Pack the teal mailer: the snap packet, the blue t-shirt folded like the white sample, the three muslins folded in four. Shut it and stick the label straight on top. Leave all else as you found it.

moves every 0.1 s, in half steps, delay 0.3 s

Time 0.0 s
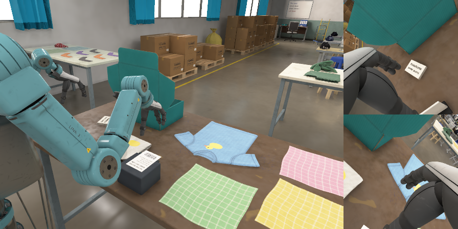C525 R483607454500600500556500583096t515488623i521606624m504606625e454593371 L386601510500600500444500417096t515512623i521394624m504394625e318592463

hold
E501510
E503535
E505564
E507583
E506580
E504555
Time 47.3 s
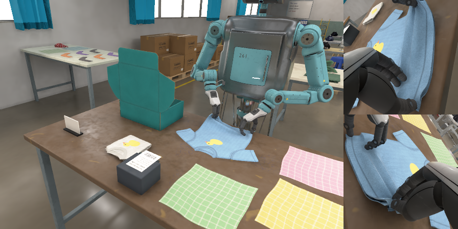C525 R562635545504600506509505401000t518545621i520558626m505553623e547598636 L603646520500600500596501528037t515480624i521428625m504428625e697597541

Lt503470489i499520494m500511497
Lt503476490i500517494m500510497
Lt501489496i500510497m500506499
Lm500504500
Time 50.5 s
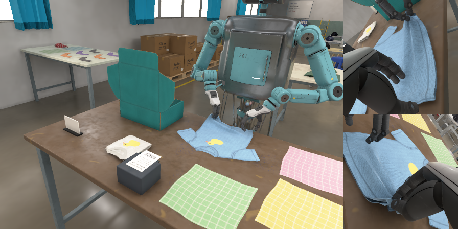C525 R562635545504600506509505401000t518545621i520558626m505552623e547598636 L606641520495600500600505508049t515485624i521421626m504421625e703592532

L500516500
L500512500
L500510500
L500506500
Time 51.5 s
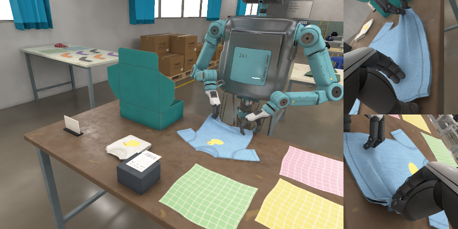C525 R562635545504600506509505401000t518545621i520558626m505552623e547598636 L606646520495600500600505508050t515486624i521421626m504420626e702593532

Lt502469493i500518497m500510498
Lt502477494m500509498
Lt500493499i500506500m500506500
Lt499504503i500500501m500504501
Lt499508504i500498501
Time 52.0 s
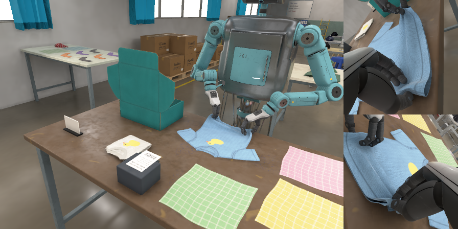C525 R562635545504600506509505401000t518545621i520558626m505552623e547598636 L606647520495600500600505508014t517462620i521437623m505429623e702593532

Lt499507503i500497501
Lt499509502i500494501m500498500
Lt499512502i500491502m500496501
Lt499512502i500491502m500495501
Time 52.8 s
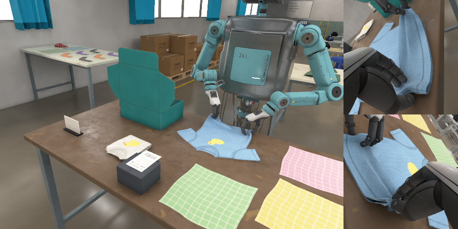C525 R562635545504600506509505401000t518545621i520558626m505552623e547598636 L605646520494600500600506508027t515472623i521430625m505429625e703592533

Lt500501500i500502499m500501499
Lt500491499i500507499m501503499
Lt501480496i500513497m501507498
Lt503469490i500519495m501510497
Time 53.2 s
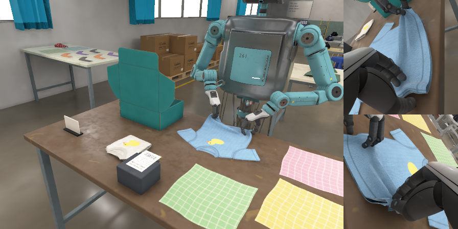C525 R562635545504600506509505401000t518545621i520558626m505552623e547598636 L605646520495600500600505508035t515477624i521426626m504427626e703593533

Lt503473490i500516495m500509497
Lt499516504i500491503m499497502
Lt498524506i500487504m499493504
Lt498524506i500489504m500496503
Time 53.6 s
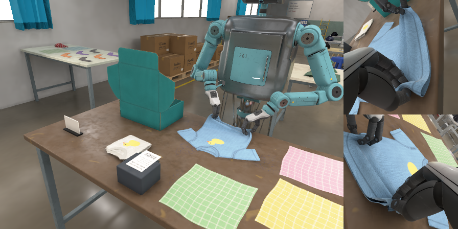C525 R562635545504600506509505401000t518545621i520558626m505553623e547598636 L606647520495600500600505508003t517456619i521441622m505435623e703593533

Lt499509502i500493502m500499501
Lt499505501
Li500499500
Li500500499
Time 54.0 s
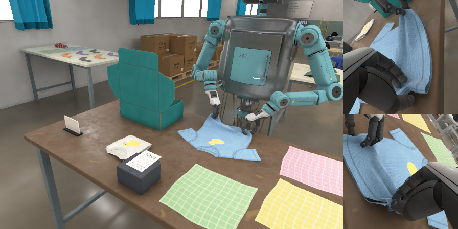C525 R562635545504600506509505401000t518545621i520558626m505552623e547598636 L605646520494600500600506508027t515473624i521430626m504432626e703592533

Lt500499500i500506499m500502500
Lt501489497i500512497m500505498
Lt502477493i499518495m500508497
Lt503468487i499521492m500510495
Lt502480492i500513495m500507497
Lt501493498i500506498m500502500
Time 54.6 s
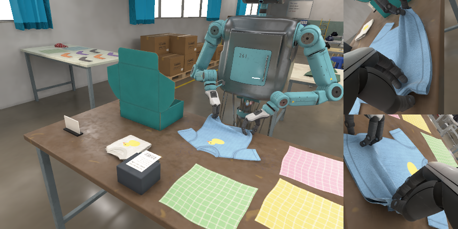C525 R562635545504600506509505401000t518545621i520558626m505552623e547598636 L606646520495600500600505508022t515472624i521435625m504434625e703593532

Li500506499
Lt501490496i499510497m500502501
Lt502486494i499513495m500505499
Lt503476487i499520491m501508497
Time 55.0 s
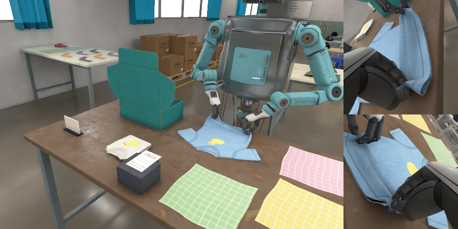C525 R562635545504600506509505401000t518545621i520558626m505552623e547598636 L606647520495600500600505508000t516457621i521443623m504442623e703593533

Lt503474486i499521490m501508497
Lt504474486
Lt504473486i499522490m500507497
Lt503473485i498523489m500507497
Lt503473485m500507497
Lt503472485i497524489m500508497
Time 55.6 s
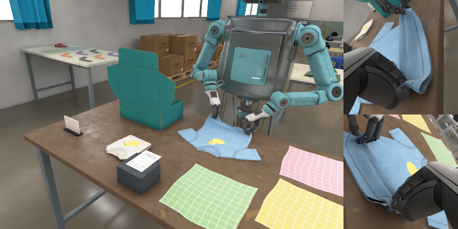C525 R562635545504600506509505401000t518545621i520558626m505553623e547598636 L606647520495600500600505508000t517456621i522443624m505446622e703592533

hold
Lt503471484i497525488
Li497525488m501508497
R499498498 L500500500t503470483m501508496
R501492497 L501484494502496496500
R499486496502498499500 L500466486504490492500i497526487
R499484496 L498454482506486491500t504469483m501508496
R498484494502498499500 L498452482506486491500
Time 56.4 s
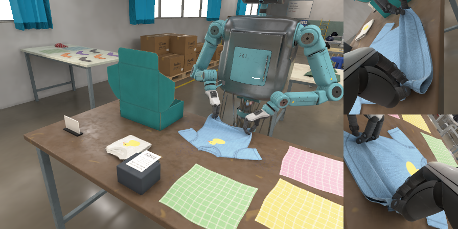C525 R562634545504600506509505401000t518545621i520558626m505553623e547598636 L606646520495600500600505508000t517457622i522444625m504448623e703592533

R499482496 L499454481506486491500m500509496
R499482496502500499500 L500454483506486491500
R499482496503500498500 L500454483506486494500t503468482i497527487m500510495
R498480494503500498500 L500452483507486493500e476506490
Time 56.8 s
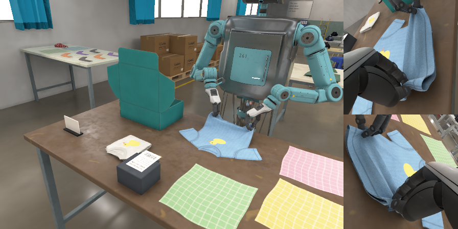C525 R562631543505600507510506401000t518545621i520558626m505553623e546598633 L606637517501600504598498518000t517457622i522444625m505447623e700593531

R499466491508502497500 L499448481508488490500i497527486
R498450489511504495500 L500446486510492490500i498528486m501510495
R498442487513504494500 L500442486510494490500t504467481
R498442487512506492500 L500442486510494490500
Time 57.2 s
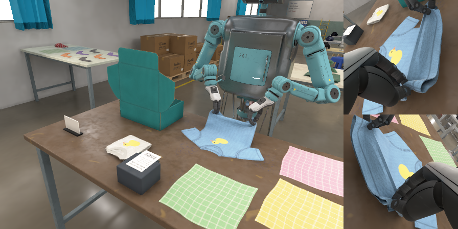C525 R562626543506599509510508401000t518545621i520558626m505553623e545598630 L606627513506599509596492527000t516456623i521444626m504448624e696594528

R498442489513506494500 L500442486510494490500
R498442489513506494500 L501442487510496490500
R498442487513506494500e477484434 L501442487510496490500e463486455
R499442488514506493500e456472438 L501442487510494490500e471472443
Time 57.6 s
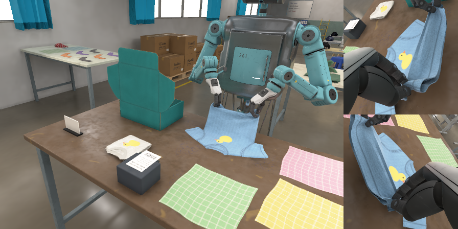C525 R562614540512598517507516402000t518545621i520558626m505553623e543599619 L606614510512598517594483531000t517457623i521444626m505448624e688594521

R502440499514504493500e447464444 L502440496512494489500e481460433
R506438508513504494500e450462452 L507438507512496489500e486452432
R509436513513504494500e438450458 L509436513510496490500e486450437
R509434513513504494500e427436460 L510434515510496490500e486446440
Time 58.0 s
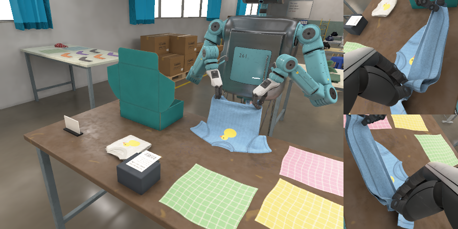C525 R562602538517595526504526403000t518545621i520558626m505553623e538595605 L607602508517595525591475533000t517457623i521444626m505448624e681590511

R507436514514504493500e429430463 L509434513512496489500e486442444
R508436516514504493500i499473487e442430464 L509436513512496489500e486440447
R510436515514504493500e452432465 L510436515512496489500e488436450
R509434513513504494500e460434466 L510436515512496492500e491432455
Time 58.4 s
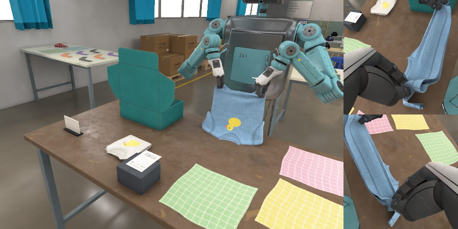C525 R564588541522592534503534406000t518545621i520558626m505553623e525584595 L609588511523592533588466533000t517457623i521444626m505448624e677579497

R509434513512506492500m500491496e468434471 L509436513512494492500e494430458
R509440513512504492500e472438476 L509440513510496490500e495432465
R506462508508502494500t502530483e483460485 L506462508507498493500e497456478
Rm499491495
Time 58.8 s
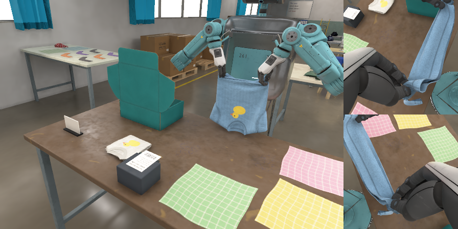C525 R566574545527587541501543410000t518545622i521558626m505552623e514570588 L611574515528587541584457533000t517457623i521444626m505448624e675566487

L500498500
Ri498472486
Rt503531482
hold
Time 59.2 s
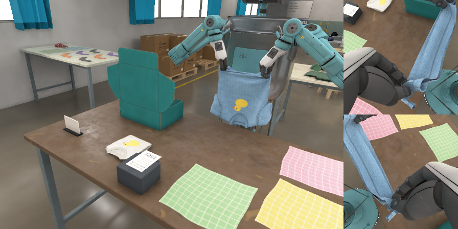C525 R567567546530584545501547412000t518545622i521558626m504552624e511561584 L612567516531584545582453533000t517457623i521444626m505448624e674556482

Rm502492496
hold
hold
Rm500491495
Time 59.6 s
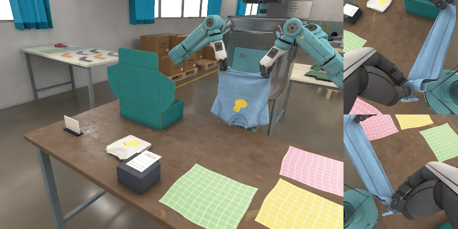C525 R567567546531584545501547412000t518546622i521558626m503551623e511561585 L612567516531584545582453533000t517457623i521444626m505448624e674556482

hold
hold
hold
hold
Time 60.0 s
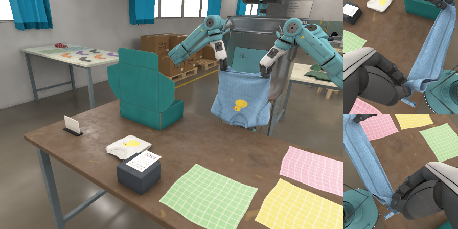C525 R567567546530584545501547412000t518546622i522558626m505551624e511561585 L612567516531584545582453532000t517457623i521444626m505448624e674556482

hold
hold
hold
hold
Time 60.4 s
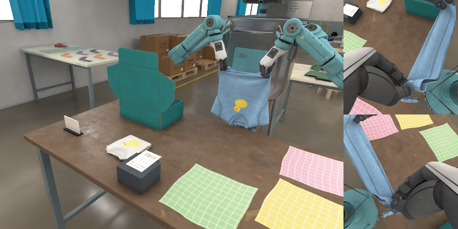C525 R567567546530584545501547412000t518546622i522558626m504551623e511561585 L612567516531584545582453532000t517457623i521444626m505448624e674556482

hold
hold
hold
hold
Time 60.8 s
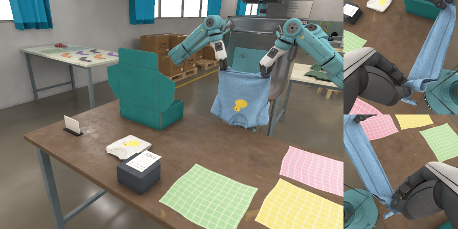C525 R567567546530584545501547412000t518546622i522558626m504551623e511561585 L612567516531584545582453532000t517457623i521444626m505448624e674556482

hold
hold
hold
hold
